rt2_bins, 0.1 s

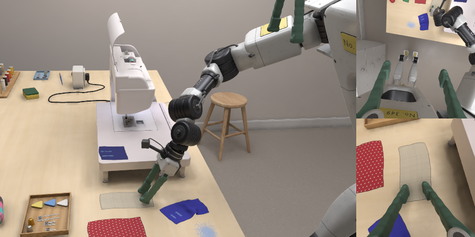R 690 -181 770, 50 0 -86, 0 -100 0, 34. L 348 -64 1328, 0 0 -100, 0 -100 0, 124. Camera 842 891 1517, -21 -89 -40, -98 20 6

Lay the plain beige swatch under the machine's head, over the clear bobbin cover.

0 128 128 128 128 128 128 185 128 128 128 128 128 128 0
